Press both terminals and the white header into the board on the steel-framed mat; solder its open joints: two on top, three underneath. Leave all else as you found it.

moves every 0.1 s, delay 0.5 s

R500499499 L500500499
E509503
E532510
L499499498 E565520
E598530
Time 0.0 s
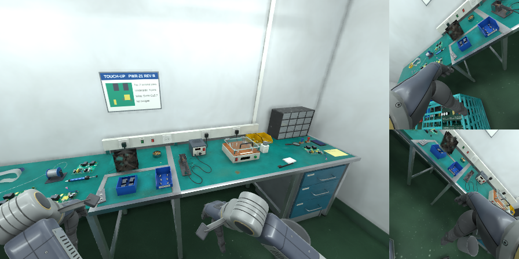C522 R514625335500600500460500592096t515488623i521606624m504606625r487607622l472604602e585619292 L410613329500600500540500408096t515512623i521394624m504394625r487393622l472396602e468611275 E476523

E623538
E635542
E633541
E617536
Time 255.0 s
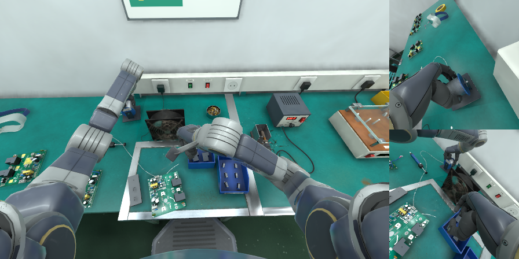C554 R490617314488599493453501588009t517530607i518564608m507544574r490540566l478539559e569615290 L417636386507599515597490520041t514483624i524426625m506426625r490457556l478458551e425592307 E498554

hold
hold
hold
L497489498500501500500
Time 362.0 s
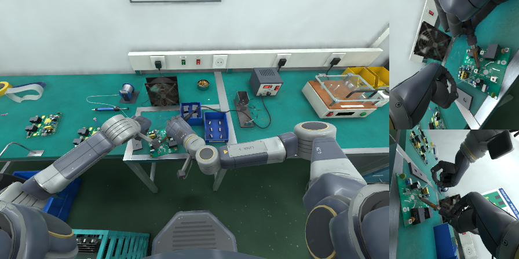C554 R480627345493567574420452536011t516534624i521560624m508559625r488557621l472558609e582590307 L442636342469595507468496405000t517458607i519449608m506456565r490458557l479459552e388601267 E498554

R500490498500501500500
R500491498500503500500i498485494m496480489r502489495l499500500
R499495498500505500500
R498498497500505500500
R499498497500505500500i500482493m501481490r500491496l501500500
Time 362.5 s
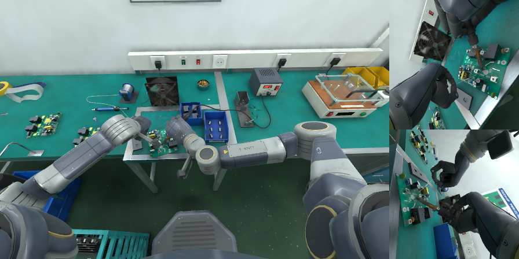C554 R480626345493567574420452536011t516533624i522559624m509559625r488558622l472558609e582590307 L442636342469595507468496405000t517458607i519449608m506456565r490458557l479459552e388601267 E498554

R499498497500505500500
R499498497501506500500
R499498498501506500500i498484493r501490495l499497499
R499499497500505500500
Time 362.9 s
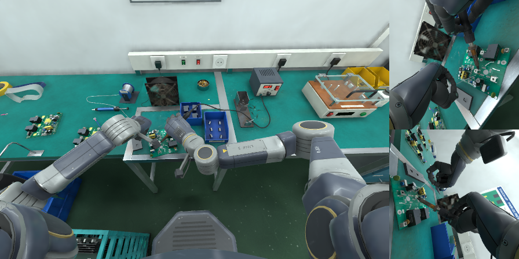C554 R479623345496567574422452539010t515534624i521560624m504559625r489557621l472558609e580590308 L442636342469595507468496405000t517458607i519449608m506456565r490458557l479459552e388601267 E498554

R500499497500505500500
R500499497500505500500t500547471i500481492r501491496l499501501e490502503
R500499498e494500503
hold
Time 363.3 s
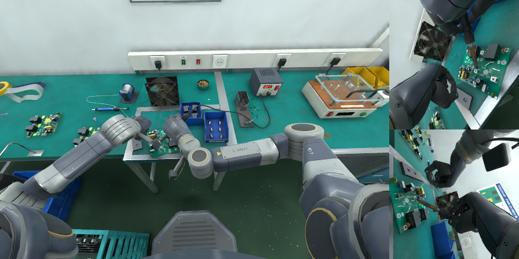C554 R479623344503567575426452546011t515534624i522560624m503559625r488558621l472558609e574595308 L442636342469595507468496405000t517458607i519449608m506456565r490458557l479459552e388601267 E498554

Rl502501500
hold
hold
Rm503481489r501492497l501498499
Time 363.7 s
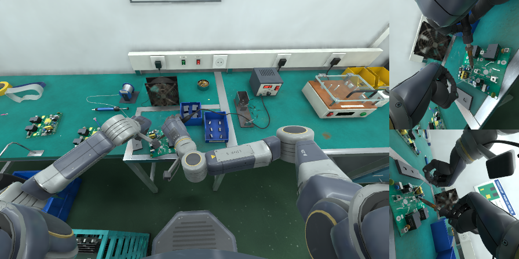C554 R479623343508567574429452551010t515534624i519560624m502559625r488557621l471557609e570596309 L442636342469595507468496405000t517458607i519449608m506456565r490458557l479459552e388601268 E498554

hold
hold
Ri502480491m505482490l500499500
hold
Ri500481492m503481489l498500500
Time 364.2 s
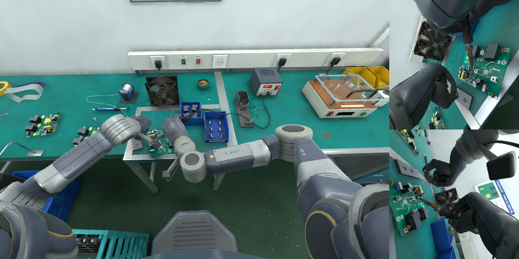C554 R479622343508567574429452552010t514534624i519560624m502559625r488557621l472558609e570596309 L442636342469595507468496405000t517458607i519449608m506456565r490458557l479459552e388601268 E498554

Rt500548470i498486495l498499500
hold
Ri500482493
Rm505482490l500501500
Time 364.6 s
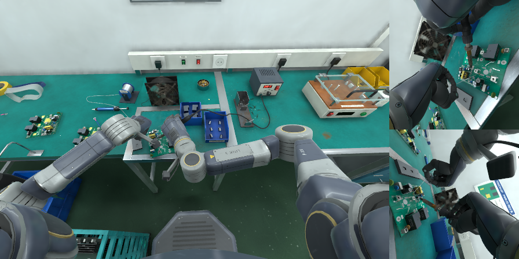C554 R479622343508567574429452552011t515534624i521560624m506559625r488558621l473557609e570596309 L442636342469595507468496405000t517458607i519449608m506456565r490458557l479459552e388601268 E498554

hold
hold
Rt500547470i500481492m505481490r501492496l501499500
hold
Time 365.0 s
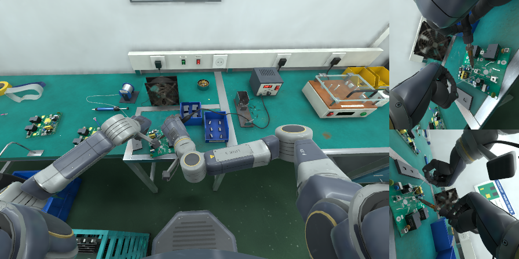C554 R479622343508567574429452552010t514534624i521560624m500558625r488557621l471557609e570596309 L442636342469595507468496405000t517458607i519449608m506456565r490458557l479459552e388601268 E498554

hold
Rt501547470i500482492l499499500
hold
Rt500546472i500484493m498481489l499500500
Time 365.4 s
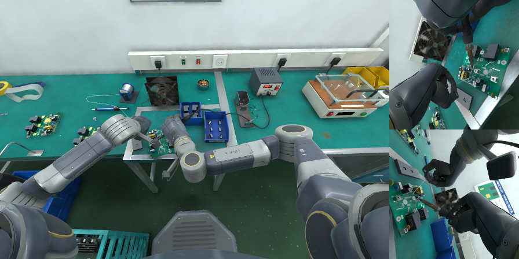C554 R479622343508567574429452552010t514534624i520560624m500559625r488557621l472558609e570596309 L442636342469595507468496405000t517458607i519449608m506456565r490458557l479459552e388601268 E498554

R500495498t498541477i500488495m497482490r501493497
R500492496t497537480i500490496m500484491
R499493493t496535483i501490497m505485493l501500500
R499495492t495533484i501491497m505486493r501494498
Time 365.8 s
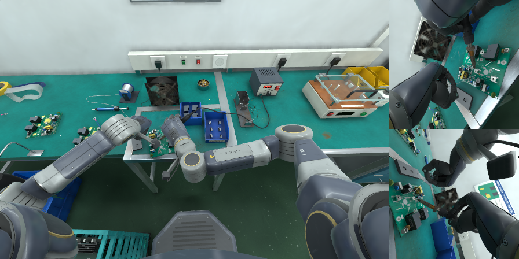C554 R479622343508567574429452552011t514534624i520559624m507559625r488558621l472558609e570596309 L442636342469595507468496405000t517458607i519449608m506456565r490458557l479459552e388601268 E498554

R500497494t495532485i501492498r501495498l499500500
Rt495531485i500493498
Rt495530486i500494499
Ri500495499m501486493
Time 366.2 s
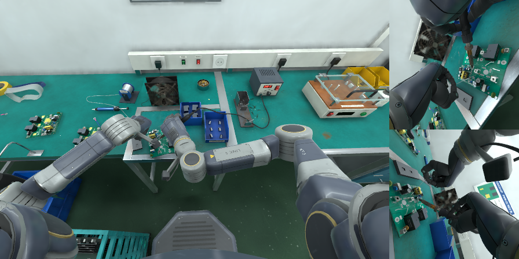C554 R478620343508567574429452551011t514534624i520561624m502559625r488558621l471558609e570596309 L442636342469595507468496405000t517458607i519449608m506456565r490458557l479459552e388601268 E498554

hold
hold
Rt495529487m500486493r500495498l501499500
hold
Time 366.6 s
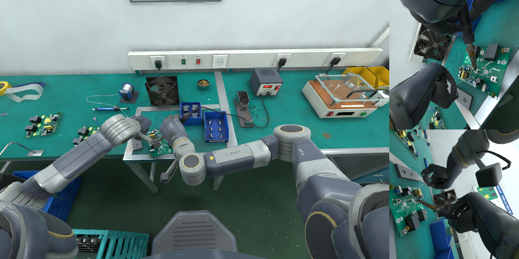C554 R478620341508567574429452552011t514533624i522560624m504559625r489559621l471559610e569596309 L442636342469595507468496405000t517458607i519449608m506456565r490458557l479459552e388601268 E498554

hold
hold
Rt496529487i500495498
hold
Rl500499499
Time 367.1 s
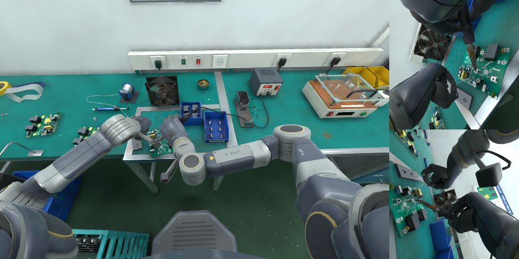C554 R478620341508567574429452552012t514533624i522561625m505559625r488559621l471558610e569596309 L442636342469595507468496405000t517458607i519449608m506456565r490458557l479459552e388601268 E498554

hold
hold
hold
hold
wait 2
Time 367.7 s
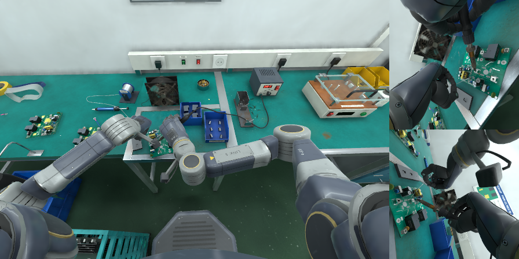C554 R478620341508567574429452552012t515533624i522561624m505559625r488558621l471558609e569596309 L442636342469595507468496405000t517458607i519449608m506456565r490458557l479459552e388601268 E498554

hold
Rt497529487l501498500
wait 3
Rl501500500
hold
hold
R502502500500499501500
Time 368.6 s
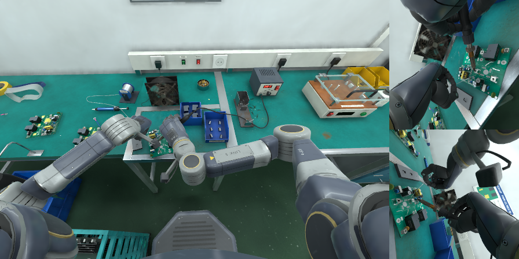C554 R478620341508567574429452552012t515533624i522561625m505559625r488558621l472558609e569596309 L442636342469595507468496405000t517458607i519449608m506456565r490458557l479459552e388601268 E498554

R503505501500498503500
R504505502500497504500
R505505502499496504500t498529487l499499499
R505505502499497504500
R504506501499497504500
R504506501500497504500
R504505501500497503500
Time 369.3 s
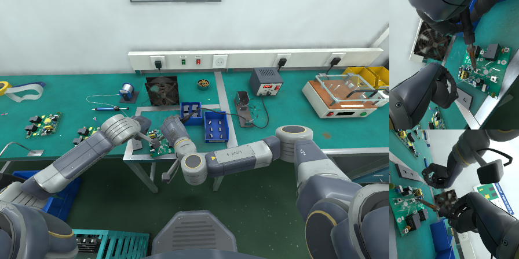C554 R479621341506567574429451551012t515533624i522561625m505559625r488558621l472558609e571596308 L442636342469595507468496405000t517458607i519449608m506456565r490458557l479459552e388601268 E498554

hold
R501500500500500501500
hold
R501499499500500500500r500496499l501499500
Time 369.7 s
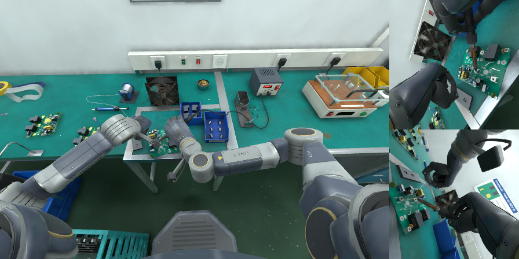C554 R480624343497568573430446547012t515533624i522561625m505559625r489558621l471558609e579596305 L442636342469595507468496405000t517458607i519449608m506456565r490458557l479459552e388601268 E498554

hold
hold
hold
hold
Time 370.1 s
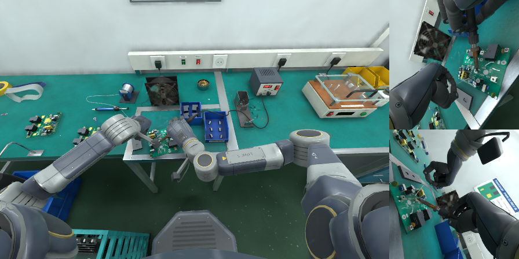C554 R481625343494568573431445546012t515533624i522561625m505559625r489558621l471558609e580596304 L442636342469595507468496405000t517458607i519449608m506456565r490458557l479459552e388601268 E498554

hold
R500503499
R500506500
R500504500t499529488r500495498
R500501499
Re499497502
hold
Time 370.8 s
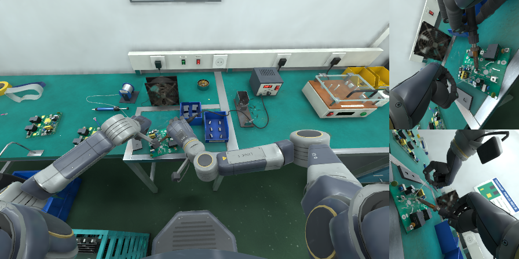C554 R481626343494568573431445546012t515534624i522561625m505559625r488558621l472558609e580596304 L442636342469595507468496405000t517458607i519449608m506456565r490458557l479459552e388601268 E498554

hold
hold
hold
R501501499 L502501499
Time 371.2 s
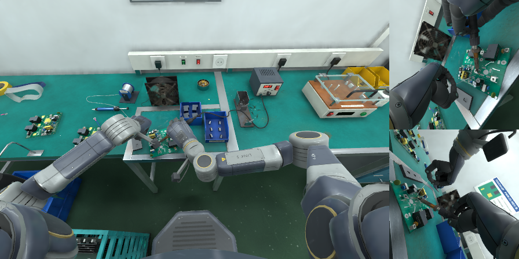C554 R480627343494568573431445546012t516534624i522562625m505559625r488558621l472557609e580596304 L442636342469595507468496405000t517458607i519449608m506456565r490458557l479459552e388601268 E498554

R501504498 L502503498
R501504498 L502503498
R501502499 L502502499
hold
hold
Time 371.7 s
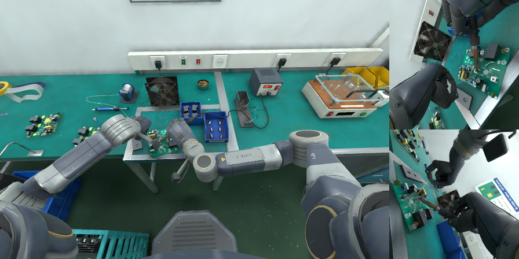C554 R481627343494568573430445546012t516534624i522562625m505559625r488558621l472557609e580596304 L443636342469595507468496405000t517458607i519449608m506456565r490458557l479459552e389601268 E498554

L500499499
hold
hold
hold
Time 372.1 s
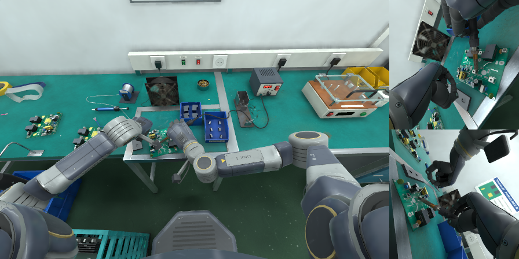C554 R481629343494568573431445546012t516534624i522562625m505559625r488558621l472557609e580597304 L443638342469595507468496405000t517458607i519449608m506456565r490458557l479459552e389602267 E498554

hold
R501501499
R502502499
hold
Rt497529487i499493498
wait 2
L500500499
L501501499
